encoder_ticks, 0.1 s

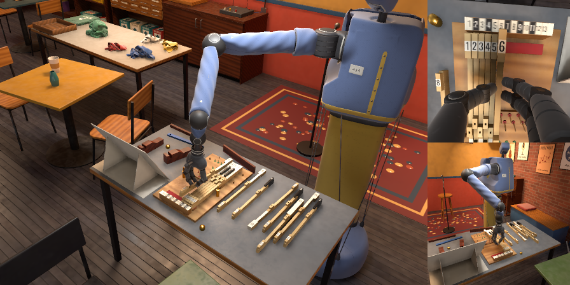R joints 92 63 -124 87 -57 0 -143, 721 -633 91, 4 -3 -100, -22 -98 2, 6, tips 0 -15 176, 15 14 177, -15 14 178. Torso joints 861. Base. Camera 1999 87 1293, -75 -37 -55, -45 89 2
3098,2764,637,3035,1402,2045,421,6,0,-15,176,15,14,177,-15,14,178,861,0,0,2048

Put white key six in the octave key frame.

3090,2761,638,3029,1409,2046,420,0,0,7,165,15,-3,170,-15,-4,170,861,0,0,2048
